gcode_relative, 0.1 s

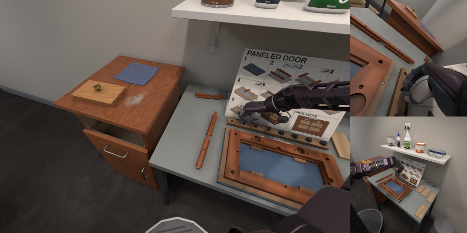R 471 -389 37, 0 0 -100, 70 71 0, 16, tips 12 25 104, 20 53 105, 5 53 106, -8 34 55, -18 33 49. Base. Camera 128 -17 514, 66 -11 -74, -17 -98 0

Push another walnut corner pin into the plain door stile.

G91 G1 X0.0 Y0.0 Z0.0 A0.0 B0.0 C0.0 S6.1
